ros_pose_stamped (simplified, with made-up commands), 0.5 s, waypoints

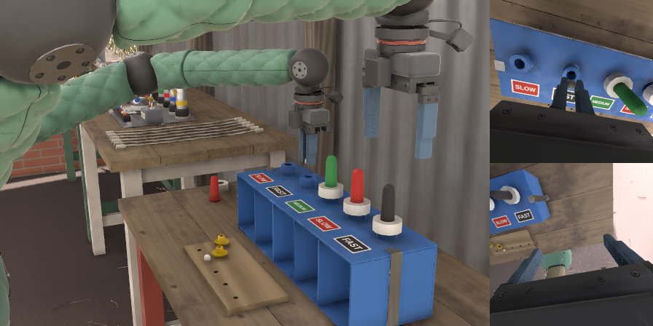R 721 -439 400, 0 0 -100, 0 -100 0, 110. L 849 63 221, 0 0 -100, 1 -100 0, 14. Base. Camera 237 -1101 611, 35 89 -29, 93 -37 -2
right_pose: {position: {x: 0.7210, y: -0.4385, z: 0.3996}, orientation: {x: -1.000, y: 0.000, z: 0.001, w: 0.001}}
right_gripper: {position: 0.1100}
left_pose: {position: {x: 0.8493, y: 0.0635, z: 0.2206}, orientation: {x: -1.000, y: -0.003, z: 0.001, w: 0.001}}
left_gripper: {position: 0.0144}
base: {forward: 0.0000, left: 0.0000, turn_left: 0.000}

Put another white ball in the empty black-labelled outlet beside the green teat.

right_pose: {position: {x: 0.7210, y: -0.4392, z: 0.3993}, orientation: {x: -1.000, y: 0.000, z: 0.001, w: 0.001}}
left_pose: {position: {x: 0.8493, y: 0.0635, z: 0.2102}, orientation: {x: -1.000, y: -0.002, z: 0.000, w: 0.000}}
left_gripper: {position: 0.0085}
base: {forward: 0.0001, left: 0.0000, turn_left: 0.000}
